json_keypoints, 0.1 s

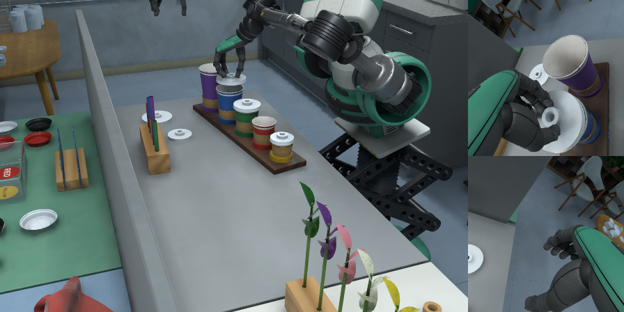R 580 -397 1112, 0 0 -100, 94 -35 0, 76, tips 15 1 125, 21 92 126, 4 92 125, -12 92 122, -27 93 108. L 444 -172 960, 0 1 -100, -71 70 1, 25, tips 15 -24 124, 21 -65 126, 4 -64 125, -12 -58 122, -28 -60 110. Base. Camera 922 1284 1495, -28 -83 -48, -95 32 0
{"right": {"points": [580.1, -397.0, 1232.2, 534.9, -380.6, 1112.3, 624.6, -414.0, 1112.1], "thumb": [15.4, 1.4, 124.8], "index": [21.2, 92.5, 125.8], "middle": [4.1, 91.8, 125.4], "ring": [-12.4, 92.5, 121.9], "little": [-27.1, 92.7, 107.9]}, "left": {"points": [443.7, -172.8, 1080.3, 427.8, -155.6, 960.4, 460.0, -187.7, 960.1], "thumb": [15.2, -23.8, 124.1], "index": [21.2, -64.8, 125.7], "middle": [3.7, -63.7, 125.3], "ring": [-12.4, -58.0, 121.7], "little": [-27.6, -60.4, 109.5]}, "base": [0.0, 0.0, 0.000]}

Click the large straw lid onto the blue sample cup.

{"right": {"points": [580.3, -396.2, 1232.3, 535.0, -379.8, 1112.4, 624.7, -413.2, 1112.1], "thumb": [15.4, 1.2, 124.9], "index": [21.1, 92.7, 125.8], "middle": [4.1, 92.0, 125.5], "ring": [-12.3, 91.9, 121.9], "little": [-27.4, 93.6, 107.7]}, "left": {"points": [444.3, -173.6, 1077.6, 434.2, -162.3, 957.6, 455.9, -183.8, 957.6], "thumb": [15.2, -28.8, 123.1], "index": [21.2, -60.8, 124.7], "middle": [3.9, -61.5, 124.5], "ring": [-12.4, -58.9, 121.7], "little": [-27.6, -61.0, 109.5]}}
